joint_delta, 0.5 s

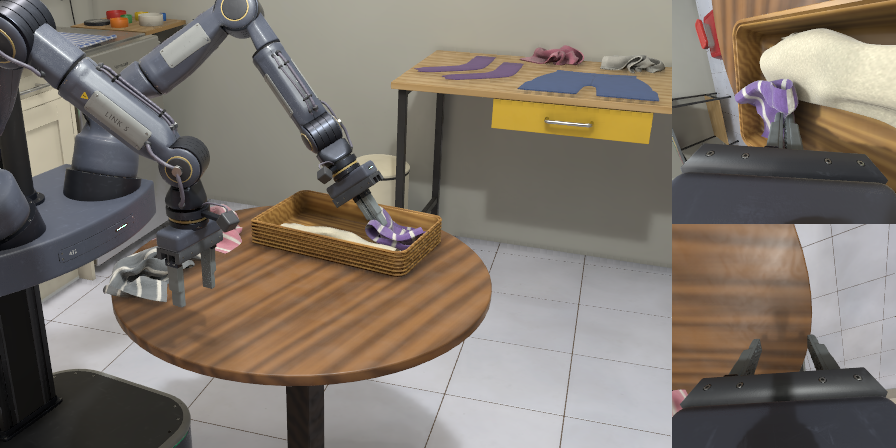R joints -12 43 -5 91 -21 51 26, 513 -149 96, 0 0 -100, -6 -100 0, 66. L joints 23 45 6 91 -73 6 -49, 632 339 56, 62 -2 -78, -78 3 -62, 2. Torso joints 440. Camera 1275 -1134 731, -42 82 -39, 89 45 0

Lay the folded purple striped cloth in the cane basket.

L506500505518502517492498
